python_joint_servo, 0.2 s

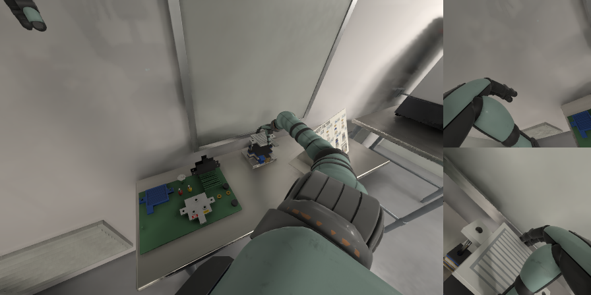R joints -3 66 16 62 91 -61 2, 354 -717 163, 4 5 -100, 93 -38 2, 81, tips 13 -17 100, 18 94 101, 3 94 104. L joints 140 25 -79 53 142 -119 100, 423 -76 688, 0 0 -100, -100 0 0, 81, tips 13 10 103, 18 -89 104, 3 -90 105. Torso joints 442. Base. Head -46 41. Camera 51 -64 692, 52 -54 -66, -72 -70 0
right.servo_j([-0.059, 1.149, 0.283, 1.078, 1.593, -1.063, 0.040])
right.gripper.move(0.081)
right.move_thumb(0.013, -0.017, 0.100)
right.move_index(0.018, 0.094, 0.101)
right.move_middle(0.003, 0.094, 0.104)
left.servo_j([2.441, 0.430, -1.378, 0.930, 2.473, -2.080, 1.749])
left.gripper.move(0.081)
left.move_thumb(0.013, 0.010, 0.103)
left.move_index(0.018, -0.089, 0.104)
left.move_middle(0.003, -0.090, 0.105)
torso.move(0.442)
base.move(0.000, 0.000, 0.000)
head.move(-0.798, 0.721)

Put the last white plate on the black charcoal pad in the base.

right.servo_j([-0.061, 1.142, 0.278, 1.081, 1.574, -1.047, 0.036])
right.move_thumb(0.011, 0.009, 0.105)
right.move_index(0.017, 0.070, 0.106)
right.move_middle(0.004, 0.076, 0.107)
left.servo_j([2.441, 0.431, -1.378, 0.931, 2.473, -2.080, 1.749])
